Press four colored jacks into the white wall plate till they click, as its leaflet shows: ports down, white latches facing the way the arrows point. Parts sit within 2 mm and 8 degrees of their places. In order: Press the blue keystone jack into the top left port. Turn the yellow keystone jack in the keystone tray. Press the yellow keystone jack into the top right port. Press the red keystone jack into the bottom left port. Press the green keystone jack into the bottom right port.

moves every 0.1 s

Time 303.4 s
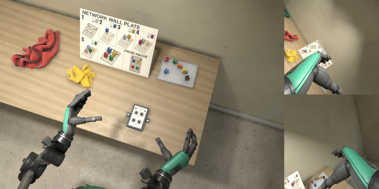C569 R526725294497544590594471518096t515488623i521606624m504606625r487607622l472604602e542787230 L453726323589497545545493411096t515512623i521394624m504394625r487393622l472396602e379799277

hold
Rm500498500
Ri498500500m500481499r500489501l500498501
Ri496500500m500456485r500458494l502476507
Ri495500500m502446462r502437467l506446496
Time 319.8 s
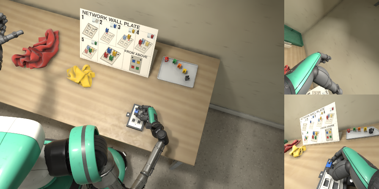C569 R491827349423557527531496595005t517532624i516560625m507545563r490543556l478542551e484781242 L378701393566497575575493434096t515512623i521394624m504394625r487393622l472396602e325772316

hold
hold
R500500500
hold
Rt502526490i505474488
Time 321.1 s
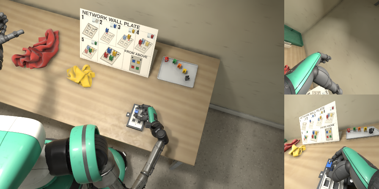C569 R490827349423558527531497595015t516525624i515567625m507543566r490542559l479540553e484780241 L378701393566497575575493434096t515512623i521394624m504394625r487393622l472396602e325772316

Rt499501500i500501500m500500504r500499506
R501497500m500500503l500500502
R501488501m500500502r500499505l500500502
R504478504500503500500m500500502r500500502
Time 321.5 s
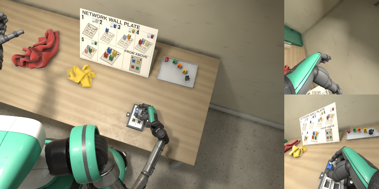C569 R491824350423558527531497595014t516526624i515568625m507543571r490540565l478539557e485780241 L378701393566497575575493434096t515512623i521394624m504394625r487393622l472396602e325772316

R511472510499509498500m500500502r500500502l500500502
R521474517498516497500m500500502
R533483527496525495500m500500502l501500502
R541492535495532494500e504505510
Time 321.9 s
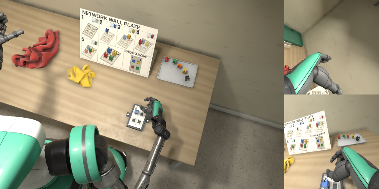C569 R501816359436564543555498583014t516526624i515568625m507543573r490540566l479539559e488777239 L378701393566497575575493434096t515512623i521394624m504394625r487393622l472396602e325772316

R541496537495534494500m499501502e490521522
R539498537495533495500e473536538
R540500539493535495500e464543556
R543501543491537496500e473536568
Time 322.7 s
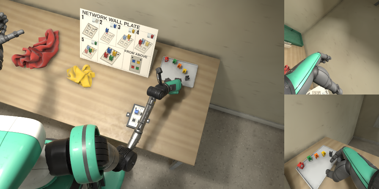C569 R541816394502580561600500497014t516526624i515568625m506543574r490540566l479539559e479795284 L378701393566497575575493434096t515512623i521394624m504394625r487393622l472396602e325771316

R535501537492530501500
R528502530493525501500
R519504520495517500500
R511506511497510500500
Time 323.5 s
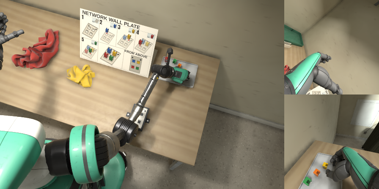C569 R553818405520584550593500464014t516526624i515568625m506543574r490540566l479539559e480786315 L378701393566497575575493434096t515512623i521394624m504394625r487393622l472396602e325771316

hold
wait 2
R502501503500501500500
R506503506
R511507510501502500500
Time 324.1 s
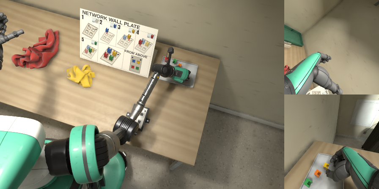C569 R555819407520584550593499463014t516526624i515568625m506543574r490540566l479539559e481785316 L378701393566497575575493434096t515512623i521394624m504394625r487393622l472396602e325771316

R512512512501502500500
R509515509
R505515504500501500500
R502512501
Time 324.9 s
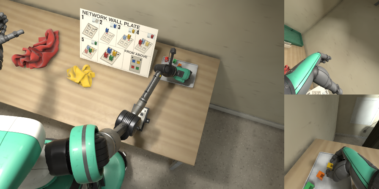C569 R558827410521584550592500461014t516526624i515568625m506543574r490540566l479539559e483780321 L378701393566497575575493434096t515512623i521394624m504394625r487393622l472396602e325771316

hold
Rt500502500i500497500
Rt500504500i500495500
Ri500495500
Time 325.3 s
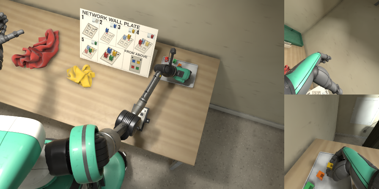C569 R558827410521584550592500461010t516529624i515564626m506543574r490540566l479539559e483780321 L378701393566497575575493434096t515512623i521394624m504394625r487393622l472396602e325771316

Rt499503500i500495500
Rt499503500i500495500
Rt500503500i501494500
Rt501500500i500498499
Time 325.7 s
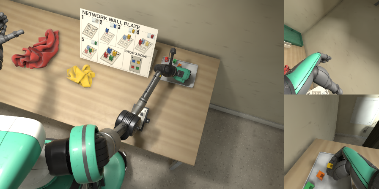C569 R558827410521584550592500461006t515530624i516560626m506544574r490540566l479539559e483780321 L378701393566497575575493434096t515512623i521394624m504394625r487393622l472396602e325771316

Rt501504499i501494498m500500499r500500499l500500499
Rt500510497i501491496m500500497r500500497l500500497
Rt500512497i501490497
R500498500m500500497r500500497l501500497
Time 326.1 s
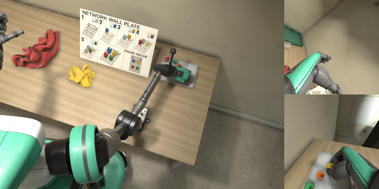C569 R558827410521584550592500461005t515531624i516559625m506544572r490540564l479539557e483780321 L378701393566497575575493434096t515512623i521394624m504394625r487393622l472396602e325771316

R500489500500499500500t501512497m500500497r500500497
R500480499500496500500i502489497m500500497l501501498
R498476497500489500500t502511497i502489496m500500497r500500497l500500498
R496478496501480500500
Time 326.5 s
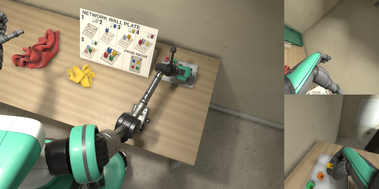C569 R557819410516584552596500471005t515531624i516559625m506544568r491540560l479540554e483782319 L378701393566497575575493434096t515512623i521394624m504394625r487393622l472396602e325771316

R495484494501471500500m500500497r499500497l500500498
R494491493501465500500e520510461
R493495493501462500500t501511497m500500497r500501498
R493497493501460500500m500500497l500501499
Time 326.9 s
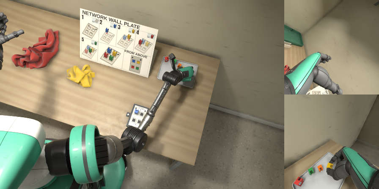C569 R553817407490584553598500519005t515531624i516559625m506544565r490541558l479540552e490786305 L378701393566497575575493434096t515512623i521394624m504394625r487393622l472396602e325772316

R493497493502460500500
R492498494502460500500m500501498r499501499l500501499
R492498495501460500500
R492499496501460500500
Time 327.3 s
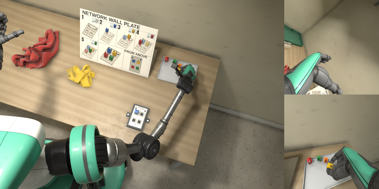C569 R548817405463584539572500569006t515531624i516559625m506545563r490542557l478541551e503780296 L378701393566497575575493434096t515512623i521394624m504394625r487393622l472396602e325772316

R491501496501463501500r500501499l500501500
R491504497501466501500
R492512498501473501500
R494518498501480500500
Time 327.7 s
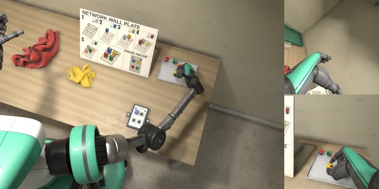C569 R544820403449584520536500593006t515531624i516559625m506545563r490542556l478542551e509772305 L378701393566497575575493434096t515512623i521394624m504394625r487393622l472396602e325772316

R496520498500488500500
R498516499
R500509499
hold
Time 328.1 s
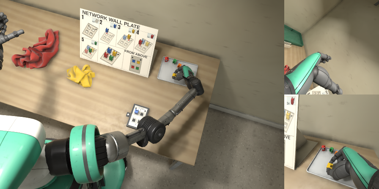C569 R544826402448584516529500596006t515531624i516559625m506545563r490542556l478542551e508768311 L378701393566497575575493434096t515512623i521394624m504394625r487393622l472396602e325772316

hold
hold
R500501500
R500502501
R499503501
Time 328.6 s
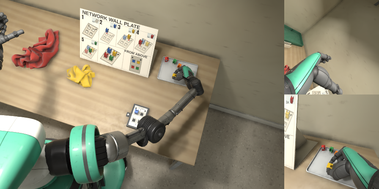C569 R544826403448584516529500596006t515531624i516559625m506545563r490542556l478542551e508768312 L378701393566497575575493434096t515512623i521394624m504394625r487393622l472396602e325772316

R500503500500500499500
R500504500
R500504500
R499503500
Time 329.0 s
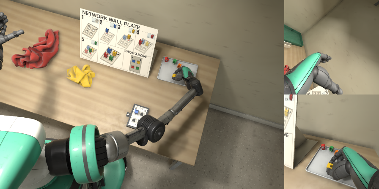C569 R544828403448584516529499596006t515531624i516559625m506545563r490542556l478542551e508768312 L378701393566497575575493434096t515512623i521394624m504394625r487393622l472396602e325772316

R500503500
R500503500
hold
R500499500
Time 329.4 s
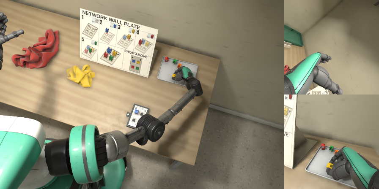C569 R544828403448584516529499596006t516531624i516559625m506545563r490542556l478542551e508767313 L378701393566497575575493434096t515512623i521394624m504394625r487393622l472396602e325772316

hold
Ri501490497r500501499
R500500499
hold
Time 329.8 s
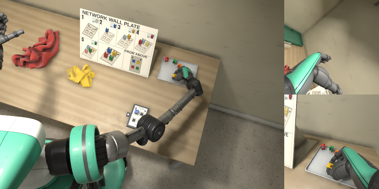C569 R544828403448584516529499596006t516532624i516559625m506545563r490543556l478542551e508768313 L378701393566497575575493434096t515512623i521394624m504394625r487393622l472396602e325772316

hold
Rt500508498i501492498
Rt500503499i500497499
Rt500499500i500501500
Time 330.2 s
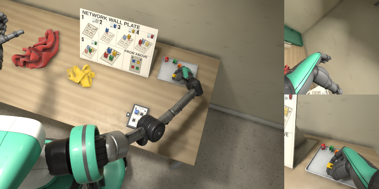C569 R544828402448584516529499596007t516531624i515560626m506545563r490543556l478542551e508768313 L378701393566497575575493434096t515512623i521394624m504394625r487393622l472396602e325772316

Rt500498500
Rt500498500i500502500
Rt500498500
Rt500495500i499506500m500500502r500499501l500499501
Rt500497500m500501504r500499502l500500503
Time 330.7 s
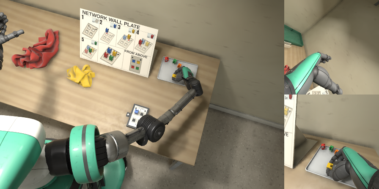C569 R544828402448584516529499596012t515527624i515563626m506545563r490543556l478542551e508768313 L378701393566497575575493434096t515512623i521394624m504394625r487393622l472396602e325772316

Rm500499505r500498506l500499504
Rm500498507r500499504l501498506
R500498500r500499507
R501492500500503501500m500501503r500499505l500500502
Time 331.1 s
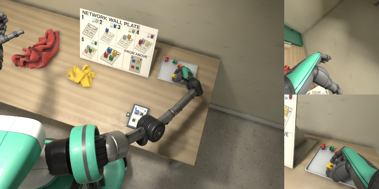C569 R544828402448584516529499596015t515526624i515568626m506543571r490541562l478540557e508768313 L378701393566497575575493434096t515512623i521394624m504394625r487393622l472396602e325772316

R501486499500508501500m500500502r500499503l500500502
R501486498500518502500m500500502r500500501
R499490496501526503500m500500502r500500501
R498495495502533504500m500500502
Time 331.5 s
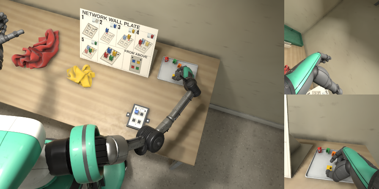C569 R544824402451583528550500587015t515526624i515568626m506544573r490540566l478540559e507776300 L378701393566497575575493434096t515512623i521394624m504394625r487393622l472396602e325772316

R497498496503537504500l501499500e477529464
R496500497504539504500e467530477
R495500498504539503500e455531491
R495500498504539503500e444529506
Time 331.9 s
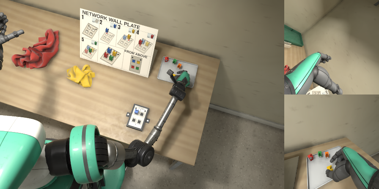C569 R543823402470579554587500549015t515526624i515568626m506543574r490540566l479539559e495787289 L378701393566497575575493434096t515512623i521394624m504394625r487393622l472396602e325772316

R494501499504539502500e436525520
R493502500504537501500e442516524
R493502501503534500500e460508521
R494501501502529500500e479502515
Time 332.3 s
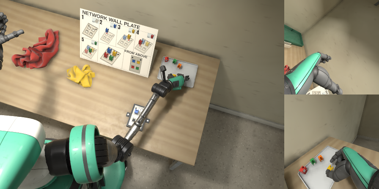C569 R543822401500574567600500500015t515526624i515568626m506543574r490540566l479539559e473795296 L378701393566497575575493434096t515512623i521394624m504394625r487393622l472396602e325772316

R496501501502524500500e492499511
R498501501501517500500e498498508
R499500501501510500500
R499500501500505500500e503499502
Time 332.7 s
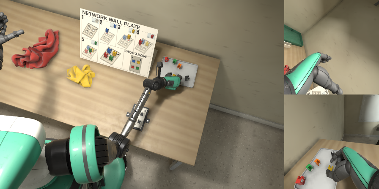C569 R543822401518572567597500474015t515526624i515568626m506543574r490540566l479539559e471794300 L378701393566497575575493434096t515512623i521394624m504394625r487393622l472396602e325772316

Re507499499
Re510499497
R500500500500500500500e509499497
Re509498497
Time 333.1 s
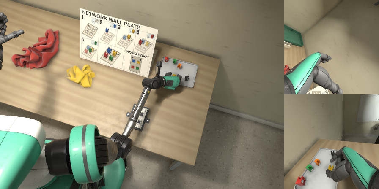C569 R543822401519572567596500472015t515526624i515568626m506543574r490540566l479539559e474794299 L378701393566497575575493434096t515512623i521394624m504394625r487393622l472396602e325772316

hold
hold
hold
hold
R501503500500501500500t500498500i500502499e503500500
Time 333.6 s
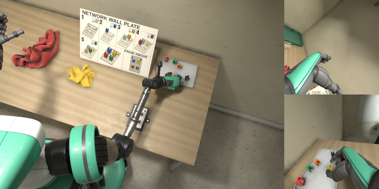C569 R543822402519572567596500472015t515526624i515568626m506543574r490540566l479539559e475794298 L378701393566497575575493434096t515512623i521394624m504394625r487393622l472396602e325771316

R501507500500502500500
R501510499i500502500
R500511500500501500500
R500510499
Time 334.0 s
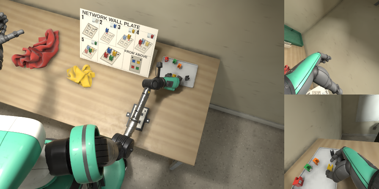C569 R543826401520572566595500470018t515524624i515570625m506543574r490540566l479539559e476794298 L378701393566497575575493434096t515512623i521394624m504394625r487393622l472396602e325772316

R500507500
hold
hold
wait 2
Rt500503500i500497500
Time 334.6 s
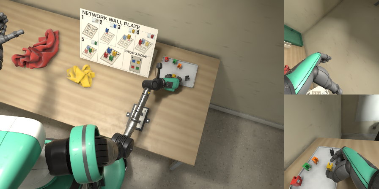C569 R543827401521572566595500470018t515524624i515570625m506543574r490540566l479539559e475794299 L378701393566497575575493434096t515512623i521394624m504394625r487393622l472396602e325772316

Rt500505500i500495500
Rt500505500i500494500
Rt500504500i500494500
Rt500504500i501494500
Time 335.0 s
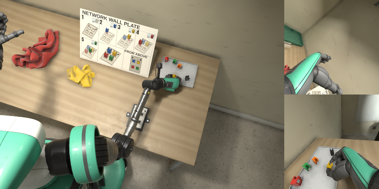C569 R543827401521572566595500470009t515529624i515564626m506543574r490540566l479539559e475794299 L378701393566497575575493434096t515512623i521394624m504394625r487393622l472396602e325772316

Rt500504500i501494500
Rt500502499i500497499
Rt501506498i501493497m500500498r500500498l500501499
Rt501511497i502489496m500500497r500500497l500500497
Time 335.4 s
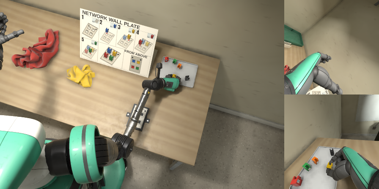C569 R543827401521572566595500470008t515529624i515561625m506544574r490540566l479539559e475794299 L378701393566497575575493434096t515512623i521394624m504394625r487393622l472396602e325772316

Rt501512497m500500497r500500497l501500497
R500498500m500500497r500500497l501500497
R499490499m500500497r500500497
R498481497500498500500m500500497r500500497l500500498
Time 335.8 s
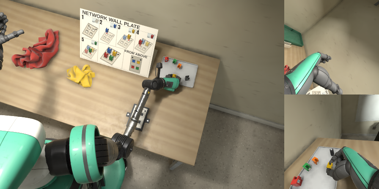C569 R543826401521572566595500470007t515530624i516561625m506544570r490540562l479539555e475794298 L378701393566497575575493434096t515512623i521394624m504394625r487393622l472396602e325772316

R493476489500491500500m500500497r500500497l500500498
R487475480500484499500
R478481468501475499500m500500497r500501497l500501498e516501438
R472488461501467500500
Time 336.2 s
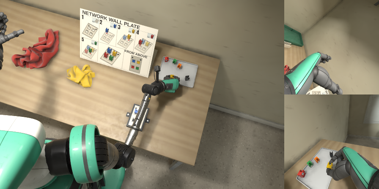C569 R537817394507572569599499490007t515530624i516561625m507544566r490540558l479540553e478795284 L378701393566497575575493434096t515512623i521394624m504394625r487393622l472396602e325772316

R468494456500463500500m500500497
R467494455501461500500m500501498r499501499l500501499
R466495455501461500500e551442425
R467494458501462501500e558426440
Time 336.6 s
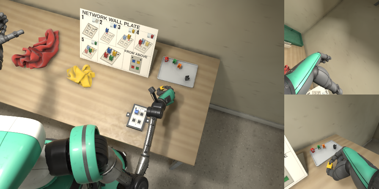C569 R522816376472573563591499542007t515530624i516561625m507545563r490541557l478541551e494782252 L378701393566497575575493434096t515512623i521394624m504394625r487393622l472396602e325772316

R471496465500468501500t502511497m500500499r500502499l500501499e551428462
R477497473500474501500e541436481
R480497478500478500500e535442493
R482498479500479500500e526452497
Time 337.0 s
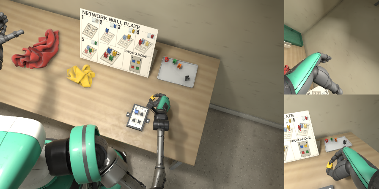C569 R510815362450573546568500573007t516530624i516561625m507545563r490543556l478542551e511756241 L378700393566497575575493434096t515512623i521394624m504394625r487393622l472396602e325771316

R484501479500481500500e510475496
R485500480500482500500e493499490
R482501480500482501500e481518488
R481506481501481501500e474530490
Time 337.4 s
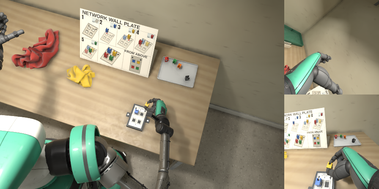C569 R503816353439573531546501589007t516530624i516561625m507545563r490543556l478542551e510753238 L378701393566497575575493434096t515512623i521394624m504394625r487393622l472396602e325772316

R482513482500482501500e473534495
R488516487500488500500e478529500
R494515494500494500500e486520502
R498509498e491512502
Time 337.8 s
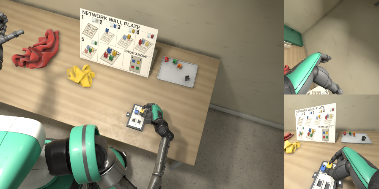C569 R498821348434572521530500595007t516530624i516561625m507545563r490543556l478542551e501764237 L378701393566497575575493434096t515512623i521394624m504394625r487393622l472396602e325772316

R500504499e493509502
R500501499e493508501
Re493508501
hold
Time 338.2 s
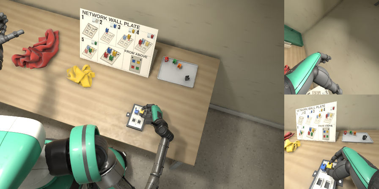C569 R497822347434572521530500596007t516530624i516561625m507545563r490543556l478542551e498767237 L378701393566497575575493434096t515512623i521394624m504394625r487393622l472396602e325772316

hold
hold
R500501500
R500503499
R500505499
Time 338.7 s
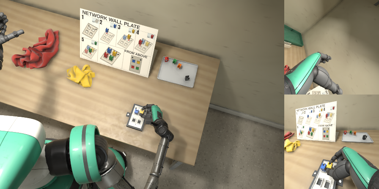C569 R497822347434572520530500595007t516530624i516561625m507545563r490543556l478542551e497768237 L378701393566497575575493434096t515512623i521394624m504394625r487393622l472396602e325772316

R500506499
R500505499
R500504499
R500503500
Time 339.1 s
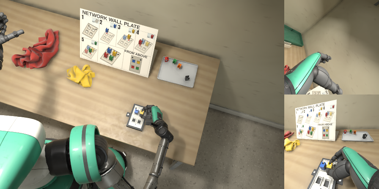C569 R497825347434572521530500595007t516530624i516561625m507545563r490543556l478542551e497769237 L378701393566497575575493434096t515512623i521394624m504394625r487393622l472396602e325772316

R500504500
R500504500
R500504500
R500503500
